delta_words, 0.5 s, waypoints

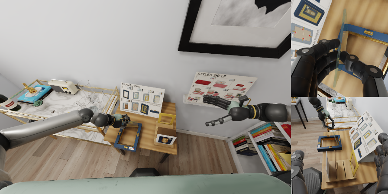R 315 415 276, -90 34 28, 27 -7 96, 126, tips 0 -75 145, 23 74 147, 0 74 147, -23 74 147. L -144 671 345, 42 83 37, 9 37 -92, 0, tips 0 8 144, 23 -8 147, 0 -7 147, -23 -7 146. Base. Camera 843, 0 75 66, 100 0 0

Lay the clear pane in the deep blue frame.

R right 0 tipaway 0 L left 3 down 2 away 21 cw 12t500494497i500504498m500505498r500504498 B500500500
